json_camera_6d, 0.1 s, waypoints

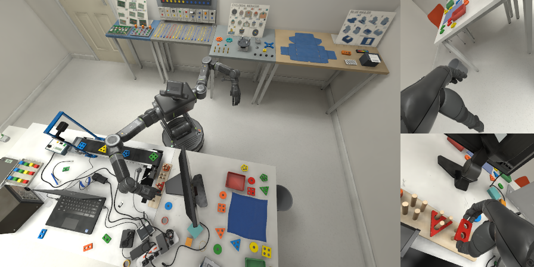R -308 397 1034, 4 47 88, 96 22 -16, 47, tips 15 15 124, 24 77 125, 6 77 125, -10 43 56, -22 41 51. L 293 -308 1387, 4 47 88, -12 -87 47, 96, tips 15 12 123, 21 -106 124, 4 -106 125, -13 -107 122, -28 -104 102. Base. Camera 1163, -3 -47 -88
{"right": {"position": [-0.308, 0.397, 1.034], "rotation": [0.266, -0.855, 0.444, 0.963, 0.218, -0.157], "gripper": 0.047, "thumb": [0.015, 0.015, 0.124], "index": [0.024, 0.077, 0.125], "middle": [0.006, 0.077, 0.125], "ring": [-0.010, 0.043, 0.056], "little": [-0.022, 0.041, 0.051]}, "left": {"position": [0.293, -0.308, 1.387], "rotation": [-0.991, 0.128, -0.025, -0.125, -0.872, 0.473], "gripper": 0.096, "thumb": [0.015, 0.012, 0.123], "index": [0.021, -0.106, 0.124], "middle": [0.004, -0.106, 0.125], "ring": [-0.013, -0.107, 0.122], "little": [-0.028, -0.104, 0.102]}, "base": [0.000, 0.000, 0.000]}

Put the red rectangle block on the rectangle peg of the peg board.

{"right": {"position": [-0.308, 0.402, 1.043], "rotation": [0.262, -0.857, 0.443, 0.964, 0.214, -0.155], "gripper": 0.034, "thumb": [0.016, 0.032, 0.122], "index": [0.023, 0.068, 0.124], "middle": [0.006, 0.068, 0.123], "ring": [-0.011, 0.043, 0.056], "little": [-0.021, 0.041, 0.052]}, "left": {"position": [0.292, -0.308, 1.386], "rotation": [-0.991, 0.129, -0.027, -0.127, -0.873, 0.472], "gripper": 0.096, "thumb": [0.015, 0.012, 0.123], "index": [0.021, -0.106, 0.124], "middle": [0.004, -0.106, 0.125], "ring": [-0.013, -0.107, 0.122], "little": [-0.028, -0.104, 0.102]}, "base": [0.000, 0.000, 0.000]}
